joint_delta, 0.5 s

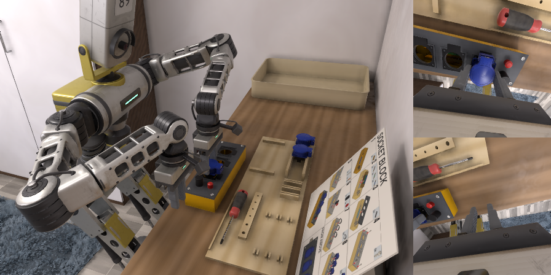R joints 90 62 -76 121 -82 102 64, 365 -242 131, 0 0 -100, -7 -100 0, 24. L joints 111 9 -106 99 -71 75 -99, 373 -28 92, 0 0 -100, -7 -100 0, 49. Torso joints 318. Base. Camera 675 -836 707, -31 80 -51, 94 34 -4

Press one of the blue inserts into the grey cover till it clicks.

L484497487505481483508490 B500500500
